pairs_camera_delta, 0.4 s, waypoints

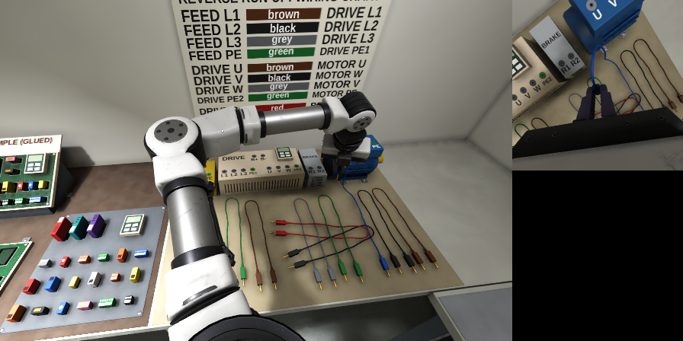R 244 -9 664, 17 51 84, 95 14 -28, 11. Base. Head -6 43. Camera 608, 0 -73 -69

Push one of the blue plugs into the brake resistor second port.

position x=-24 y=-75 z=+49 rotation rx=+23.0 ry=+7.7 rz=+0.7 grip=-11
